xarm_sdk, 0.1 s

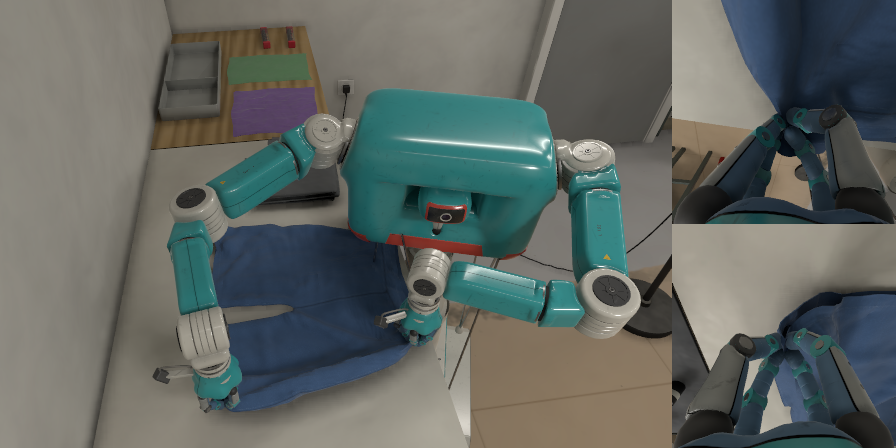R 562 -356 82, 0 0 -100, -90 44 0, 5, tips 0 -9 123, 9 0 123, 0 9 123, -6 0 124. L 344 -21 45, -1 0 -100, -25 -97 1, 5, tips 0 12 121, 2 0 126, 0 -6 127, -10 0 117. Base. Camera 959 -74 946, -71 -13 -69, -19 98 0
right.set_servo_cartesian([562.1, -356.0, 81.5, -179.9, -0.2, -116.4])
right.set_gripper_position(33)
right.move_thumb(0.0, -8.9, 122.9)
right.move_index(9.3, 0.0, 123.3)
right.move_middle(0.0, 9.3, 123.4)
right.move_ring(-6.0, 0.0, 123.9)
left.set_servo_cartesian([344.1, -21.1, 45.3, 179.6, 0.4, -14.2])
left.set_gripper_position(34)
left.move_thumb(0.0, 12.2, 121.1)
left.move_index(1.7, 0.0, 125.7)
left.move_middle(0.0, -6.3, 126.6)
left.move_ring(-9.7, 0.0, 117.2)
base.move(0.0, 0.0, 0.0)

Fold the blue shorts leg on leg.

right.set_servo_cartesian([548.6, -365.9, 104.9, -180.0, -0.2, -116.3])
right.set_gripper_position(0)
right.move_thumb(0.0, 19.1, 100.4)
right.move_index(-30.1, 0.0, 85.7)
right.move_middle(0.0, -29.5, 85.9)
right.move_ring(30.3, 0.0, 84.8)
left.set_servo_cartesian([337.9, -27.5, 56.0, 179.6, 0.4, -15.2])
left.set_gripper_position(0)
left.move_thumb(0.0, -11.9, 102.8)
left.move_index(-41.3, 0.0, 83.3)
left.move_middle(0.0, 38.7, 82.3)
left.move_ring(12.9, 0.0, 99.9)
base.move(0.1, 0.0, 0.0)
